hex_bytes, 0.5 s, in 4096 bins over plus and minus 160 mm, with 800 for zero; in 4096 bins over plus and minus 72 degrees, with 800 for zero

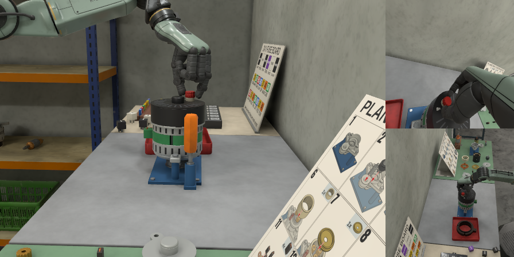R -4 127 878, 0 100 0, 80 0 -60, 14, tips 19 32 148, 20 80 150, 8 51 88, -13 49 79. Base. Camera 323, 0 25 97, 100 -2 0

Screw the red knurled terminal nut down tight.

8027FA801801806412EEC80483B8088137C08027F480C819800800800800800800
